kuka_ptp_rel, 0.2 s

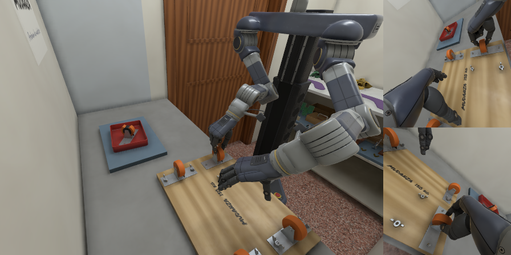R joints -78 48 58 77 -57 -68 28, 507 97 81, 3 0 -100, 99 -11 3, 7, tips 15 32 124, 15 62 126, 7 45 63, -10 42 56, -22 41 51. L joints 40 67 -48 47 78 -85 -66, 616 308 140, 0 0 -100, -48 88 0, 96, tips 15 12 123, 21 -106 124, 4 -107 125, -13 -107 122, -28 -104 102. Torso joints 592. Base. Camera 932 481 539, -50 -68 -54, -81 58 3

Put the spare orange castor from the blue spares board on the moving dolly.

R: GRIP(9.0)
R: SET_thumb({thumb_x 0.0, thumb_y -2.0, thumb_z 0.1})
R: SET_index({index_x -0.1, index_y 4.5, index_z 0.1})
